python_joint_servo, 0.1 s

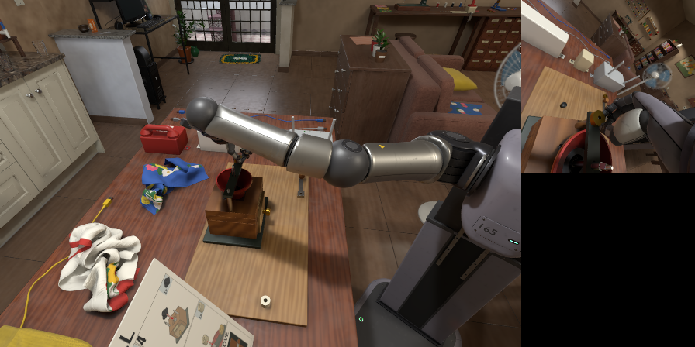R joints 101 20 -98 50 47 -109 98, 338 -554 1059, -1 1 -100, -100 -1 1, 2, tips 9 35 101, 18 56 105, 5 42 100, -9 36 46. Torso joints 753. Base. Camera 713 -105 1501, -54 -54 -65, -70 72 -1
arm.servo_j([1.771, 0.346, -1.712, 0.879, 0.812, -1.906, 1.707])
arm.gripper.move(0.002)
arm.move_thumb(0.009, 0.035, 0.101)
arm.move_index(0.018, 0.056, 0.105)
arm.move_middle(0.005, 0.042, 0.100)
arm.move_ring(-0.009, 0.036, 0.046)
torso.move(0.753)
base.move(0.000, 0.000, 0.000)

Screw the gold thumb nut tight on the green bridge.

arm.servo_j([1.777, 0.372, -1.711, 0.843, 0.816, -1.901, 1.713])
arm.gripper.move(0.000)
arm.move_thumb(0.016, 0.057, 0.089)
arm.move_index(0.017, 0.036, 0.099)
arm.move_middle(0.005, 0.037, 0.098)
